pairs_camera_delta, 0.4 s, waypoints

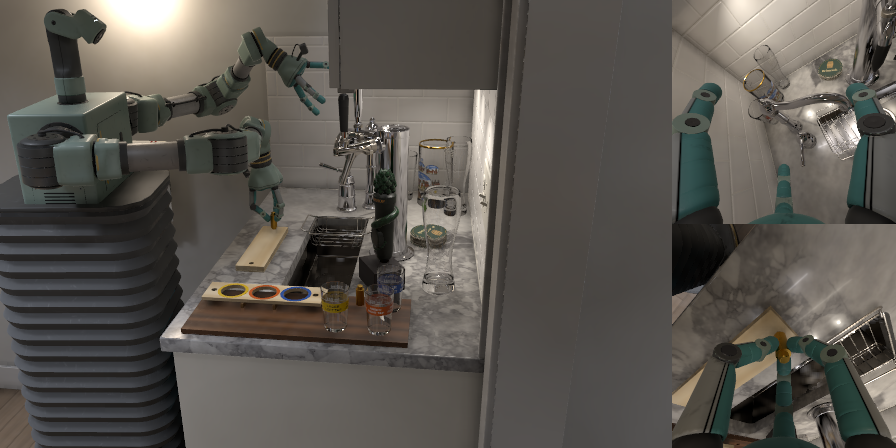R -172 -23 1764, 17 90 39, 96 -24 12, 13, tips 0 -15 146, 11 6 146, -13 7 146. L -27 -365 1799, 82 57 8, -16 37 -92, 142, tips 0 82 147, 71 -41 147, -71 -41 147. Base. Camera 678, -2 -93 -37

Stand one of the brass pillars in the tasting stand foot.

R: position x=-1 y=+7 z=+3 grip=-13 thumb thumb_x=+0 thumb_y=+9 thumb_z=-4 index index_x=-12 index_y=-6 index_z=-7 middle middle_x=+10 middle_y=-6 middle_z=-6 | L: position x=+0 y=+0 z=+0 | base forward=+0 left=+0 turn_left=+0.0
